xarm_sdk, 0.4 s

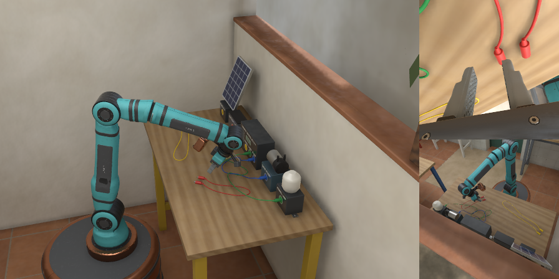R 538 -196 67, -31 37 -88, -76 -65 -1, 31. Camera -124 -1748 1248, 33 79 -52, 92 -39 0
arm.set_servo_cartesian([538.3, -196.1, 67.3, -179.6, 28.8, -49.0])
arm.set_gripper_position(243)

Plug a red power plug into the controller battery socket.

arm.set_servo_cartesian([527.9, -202.3, 61.3, -179.7, 27.7, -41.6])
